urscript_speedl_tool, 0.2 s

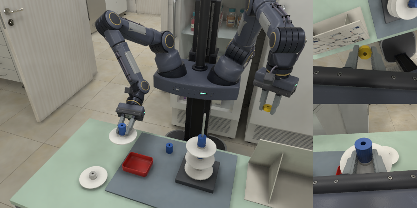R -144 655 765, -28 37 -89, -95 0 30, 29. L 347 468 654, 0 100 0, -72 0 69, 25. Base. Camera 824, -1 56 83, 100 2 0

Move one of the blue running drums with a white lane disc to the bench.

speedl(in_tool([-0.141, 0.183, 0.066, -0.25, -0.01, 0.10]), a=5) # right
rq_move(255) # right
speedl(in_tool([0.001, 0.001, 0.000, 0.00, 0.00, 0.00]), a=5) # left
rq_move(255) # left
set_base([0.000, 0.000, 0.00])
